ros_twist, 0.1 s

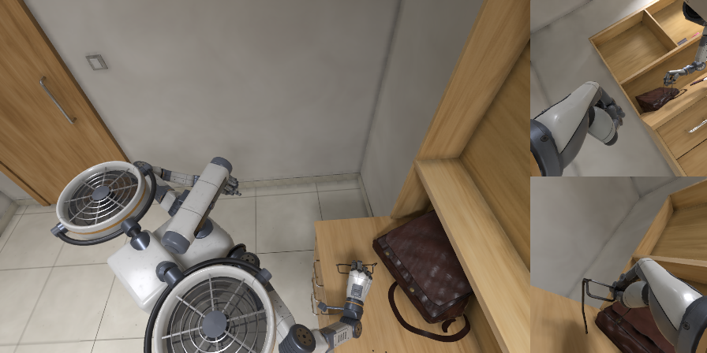R 378 -423 141, 82 35 -45, 41 18 89, 0, tips 16 42 124, 25 48 125, 6 47 125, -10 43 56, -22 41 51. L 311 154 159, 38 -79 -48, -22 43 -88, 0, tips 21 -44 81, 17 -47 124, 6 -44 74, -10 -40 66, -22 -38 59. Camera -115 -557 1226, 41 49 -77, 69 -72 -9

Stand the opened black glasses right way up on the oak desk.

right_twist: {linear: {x: 0.027, y: -0.188, z: -0.034}, angular: {x: 0.01, y: 0.00, z: -0.35}}
right_gripper: {position: 0.000}
right_thumb: {thumb_x: 0.000, thumb_y: 0.000, thumb_z: 0.000}
right_index: {index_x: 0.000, index_y: 0.000, index_z: 0.000}
right_middle: {middle_x: 0.000, middle_y: 0.000, middle_z: 0.000}
right_ring: {ring_x: 0.000, ring_y: 0.000, ring_z: 0.000}
right_little: {little_x: 0.000, little_y: 0.000, little_z: 0.000}
left_twist: {linear: {x: 0.000, y: 0.000, z: 0.000}, angular: {x: 0.00, y: 0.00, z: 0.00}}
left_gripper: {position: 0.000}
left_thumb: {thumb_x: 0.000, thumb_y: 0.000, thumb_z: 0.000}
left_index: {index_x: 0.000, index_y: 0.000, index_z: 0.000}
left_middle: {middle_x: 0.000, middle_y: 0.000, middle_z: 0.000}
left_ring: {ring_x: 0.000, ring_y: 0.000, ring_z: 0.000}
left_little: {little_x: 0.000, little_y: 0.000, little_z: 0.000}
